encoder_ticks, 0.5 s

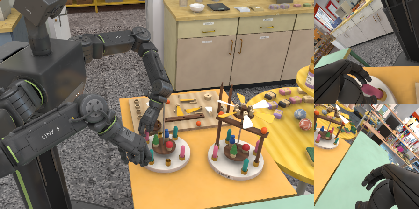R joints 114 75 -97 129 78 -73 48, 454 -251 334, 0 0 -100, 99 17 0, 30, tips 12 18 104, 20 61 105, 6 60 105, -8 34 55, -18 33 50. L joints 80 62 -110 115 112 -50 -73, 352 175 82, -2 1 -100, 33 94 0, 28, tips 12 -20 104, 20 -60 105, 6 -60 105, -8 -34 53, -19 -33 47. Torso joints 781. Base. Camera 668 -802 909, -22 80 -56, 97 26 -1
3340,2897,949,3517,2938,1220,2589,30,12,18,104,20,61,105,6,60,105,-8,34,55,-18,33,50,2957,2756,801,3360,3318,1482,1217,28,12,-20,104,20,-60,105,6,-60,105,-8,-34,53,-19,-33,47,781,0,0,2048

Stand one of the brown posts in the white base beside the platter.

3340,2897,948,3517,2937,1220,2589,30,12,18,104,20,60,105,6,60,105,-9,34,55,-17,33,50,3023,2825,818,3378,3350,1461,1289,28,12,-19,105,20,-60,105,6,-59,106,-8,-34,55,-18,-32,50,781,0,0,2048
